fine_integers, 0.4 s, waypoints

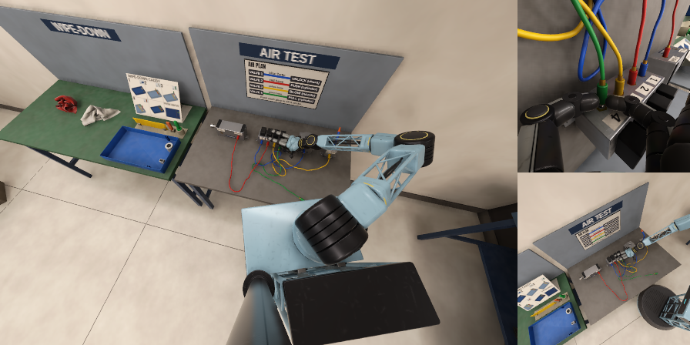R 712 -50 48, 45 59 -67, 29 62 73, 7, tips 0 -19 160, 30 126 156, 0 12 160, -30 126 156. Camera 2 195 1095, 45 -6 -89, -13 -99 0
71175,-5016,4812,6543,25347,10620,738,0,-1860,15981,3034,12622,15556,0,1208,15995,-3034,12591,15562

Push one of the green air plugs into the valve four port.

71366,-5043,4710,6702,25369,10604,732,0,-1963,15981,3034,12668,15541,0,1306,15996,-3034,12665,15577
